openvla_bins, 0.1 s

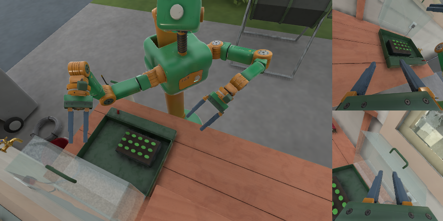R -275 90 547, 5 99 -14, -89 -2 -46, 28. L 124 46 730, -69 68 24, -72 -69 -11, 70. Camera 775, -10 -53 -84

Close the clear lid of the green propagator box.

126 129 122 122 112 134 90 128 128 128 128 128 128 223
